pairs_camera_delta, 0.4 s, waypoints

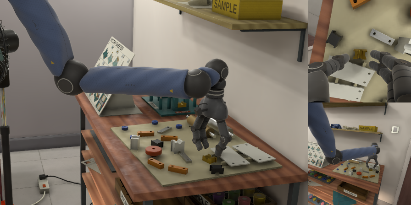R 189 149 1679, -4 95 30, -62 -26 74, 50, tips 0 -37 177, 15 36 178, -15 35 178. Base. Camera 1464, 4 -95 -30

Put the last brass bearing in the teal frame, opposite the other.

position x=-2 y=+28 z=+10 rotation rx=-0.1 ry=+0.2 rz=+0.1 grip=+1 index index_x=+0 index_y=+0 index_z=+0 middle middle_x=+0 middle_y=+0 middle_z=+0 | base forward=+0 left=+0 turn_left=+0.0
